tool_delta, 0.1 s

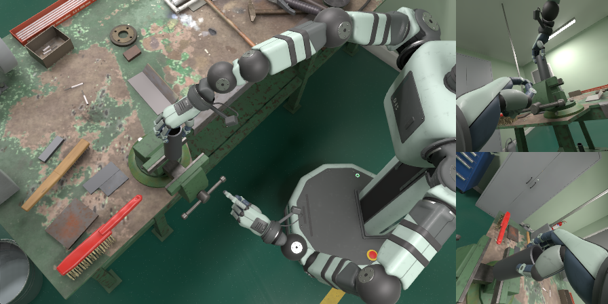R -91 895 480, -18 98 -9, -89 -20 -40, 37, tips 13 16 104, 18 63 105, 3 68 105, -11 66 102. L 68 1070 376, -59 40 70, 62 78 8, 0, tips 28 -66 79, 24 -92 102, 4 -34 53, -8 -32 49. Camera 2002, 4 90 44, 100 -5 0

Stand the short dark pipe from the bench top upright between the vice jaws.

R518510501500501499485t501534487i499481495m501489497r501493499 L495510514505504502500t500500500i500500500m500500500r500500500
